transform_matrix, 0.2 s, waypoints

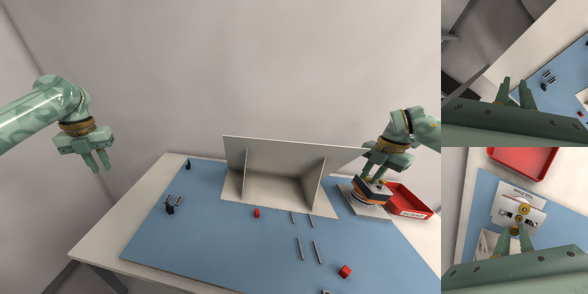R 489 -584 132, 0 0 -100, -96 -26 0, 19. L 576 298 209, 0 0 -100, 25 -97 0, 20. Base. Head -8 31. Camera 177 -13 493, 85 -12 -52, -14 -99 0
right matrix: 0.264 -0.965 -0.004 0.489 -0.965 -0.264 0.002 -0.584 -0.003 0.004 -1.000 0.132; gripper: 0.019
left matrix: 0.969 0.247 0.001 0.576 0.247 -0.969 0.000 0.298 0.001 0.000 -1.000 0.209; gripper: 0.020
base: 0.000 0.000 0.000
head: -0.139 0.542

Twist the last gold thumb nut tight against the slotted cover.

right matrix: -0.221 -0.975 -0.004 0.488 -0.975 0.221 0.004 -0.584 -0.003 0.004 -1.000 0.133; gripper: 0.000
